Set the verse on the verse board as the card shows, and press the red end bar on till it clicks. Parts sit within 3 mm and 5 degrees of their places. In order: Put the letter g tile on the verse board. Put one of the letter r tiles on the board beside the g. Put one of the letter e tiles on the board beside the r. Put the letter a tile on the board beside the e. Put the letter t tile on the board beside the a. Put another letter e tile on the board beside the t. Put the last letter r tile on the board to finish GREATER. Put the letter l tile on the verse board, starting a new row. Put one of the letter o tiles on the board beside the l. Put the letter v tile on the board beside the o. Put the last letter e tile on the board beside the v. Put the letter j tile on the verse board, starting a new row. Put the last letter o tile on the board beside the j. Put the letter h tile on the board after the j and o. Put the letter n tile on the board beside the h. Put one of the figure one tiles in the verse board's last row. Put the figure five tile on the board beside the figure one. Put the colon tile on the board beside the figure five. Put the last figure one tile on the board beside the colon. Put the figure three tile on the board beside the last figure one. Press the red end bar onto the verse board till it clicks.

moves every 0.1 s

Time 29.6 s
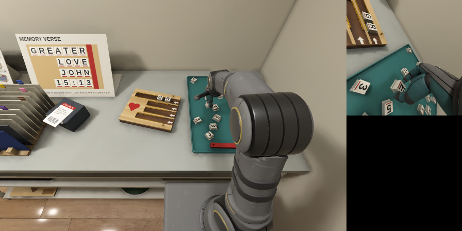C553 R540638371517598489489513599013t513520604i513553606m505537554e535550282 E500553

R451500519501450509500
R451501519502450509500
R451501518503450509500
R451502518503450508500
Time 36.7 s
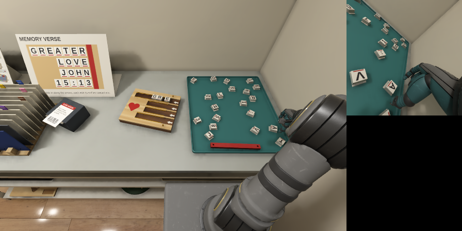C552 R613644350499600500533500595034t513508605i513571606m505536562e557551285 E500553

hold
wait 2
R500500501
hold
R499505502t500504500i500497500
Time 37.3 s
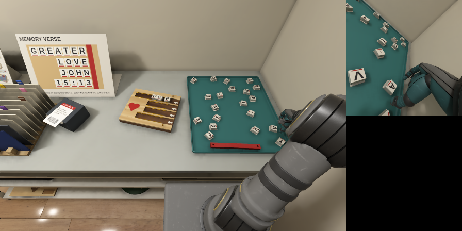C553 R616646346500600500533500594034t513508605i513571606m505536562e560553281 E500553

R496513505
R494519507t500504500
R495521507500501500500t500504500i500497500
R496519505t500504500i500496500
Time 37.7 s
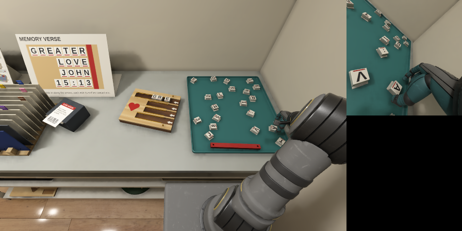C553 R615651347500600500534500594027t513512605i513567606m505536562e562555283 E500553

R498515503i500496500
R499510501t500504500i500495500
Rt500504500i500494500
Rt499504500i499493500
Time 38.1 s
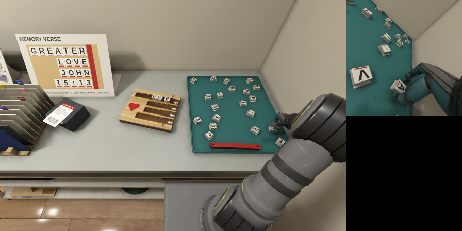C553 R615654348500600500534500594020t513517605i513561606m505536562e564556284 E500553

Rt499505500i499493500
Rt500505500i500493500
Rt500505500i501492500
R500494501t500503500
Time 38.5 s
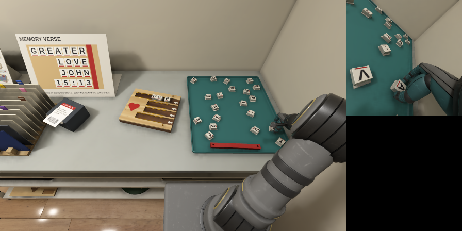C553 R615654348500600500534500594014t513520605i513556606m505536562e564556284 E500553

R500485501t500505499i501493498
R497477502500498500500t501510497i501489496m500500498
R491473503500496500500t502515496i502487495m500500497
R478473507500491501500
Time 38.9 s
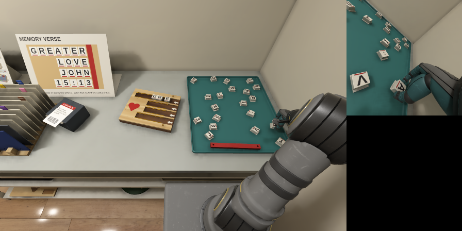C552 R611647353500600500532500595013t513520605i513553606m505537561e558552287 E500553

R464475512500485501500t501515496i502487496m500500497
R448478518501477502500m500500497
R435482523501471503500
R426486525500467504500
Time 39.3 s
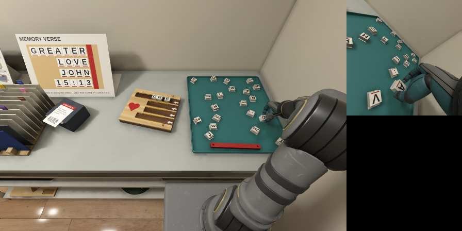C553 R600642353499600501513500599012t513521604i513554606m505537557e556551279 E500553

R420492527499465504500i502486496m500500497
R419496527499464504500
R419499528499464504500
R419499528499464504500m500500498
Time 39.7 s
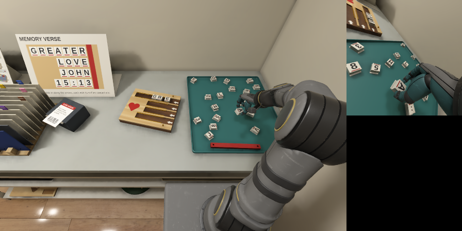C553 R572640363494600498470500595012t513521604i513554606m505537555e553551281 E500553

R419500528499464504500
R418500528499464504500
R418500528498464503500m500501499
R418500528498464503500e490519537
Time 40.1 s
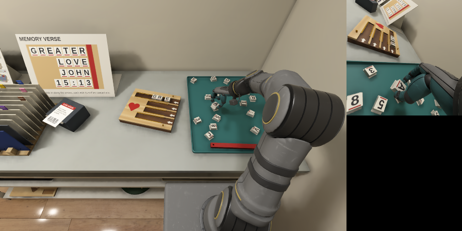C553 R549640370493600494439500579012t513521604i513554606m506537553e552554289 E500553

R418500528498464503500
R420500527498465503500
R422500526498466502500
R430501524498469502500
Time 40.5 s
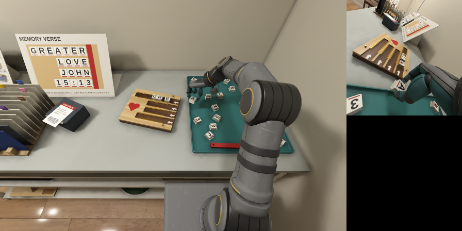C553 R524640379494599489414500550012t513521604i513554606m506538553e548562302 E500553

R440504520498474501500
R455507515498480501500
R469510511499487501500
R481510507
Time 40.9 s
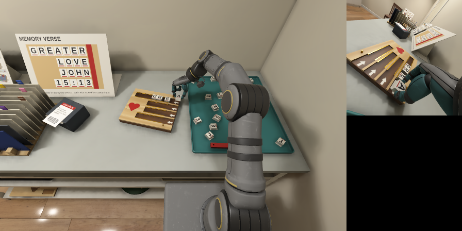C553 R507642385496599484403500526012t513521604i513554606m506538553e543573313 E500553

R490508504
R495505502
hold
hold
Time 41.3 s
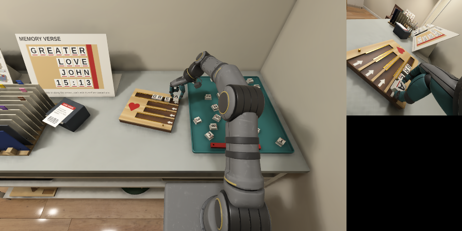C553 R505644386496599485403500525012t513521604i513554606m506538553e542576315 E500553

hold
hold
R500506500
R499511499
R499514500
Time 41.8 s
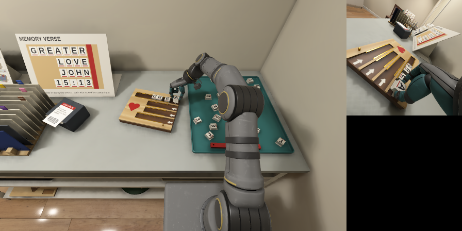C553 R505646385496599485403500525012t513521604i513554606m506538553e542577315 E500553

R499512501
R501508503
R501505504501499499500
R501503502506499498500
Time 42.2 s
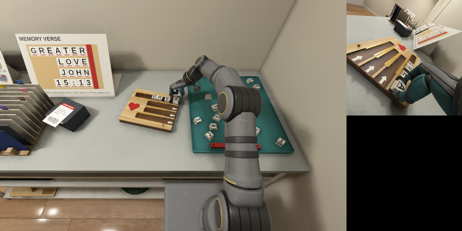C553 R505649386496599485403500525012t513521604i513554606m506538553e542578316 E500553

R500503499511500497500
R498503497513500497500
R497503497512500497500
R493502499508500498500
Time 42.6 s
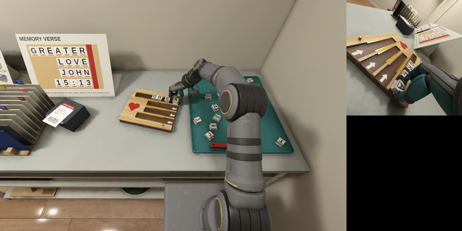C553 R504650386500600498403500524012t513521604i513554606m506538553e542574313 E500553

R488501501
R484500502
R482500503
R482500504
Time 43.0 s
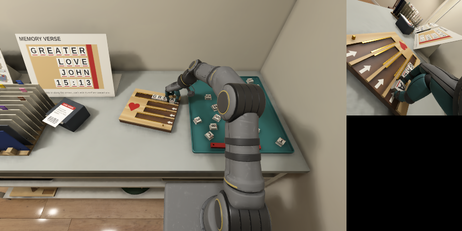C553 R499650387500600500403500525012t513521604i513554606m506538553e540573312 E500553

R482500505
R485500504
R488500503
R493500502
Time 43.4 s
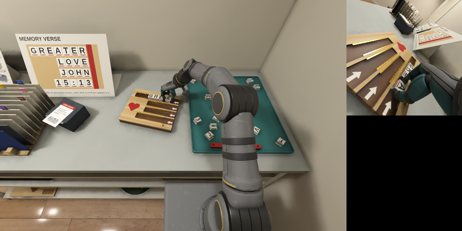C553 R494650388500600500403500525012t513521604i513554606m506538553e538575314 E500553

hold
hold
hold
hold
R500499500t500510498i502489497
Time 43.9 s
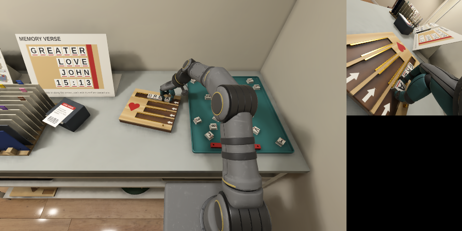C553 R494650388500600500403500525012t513521604i513554606m506538553e537575314 E500553

Rt500503499i501496499
Rt500499500i500501500
R500498500t500499500
R501491500t500499500i499502500
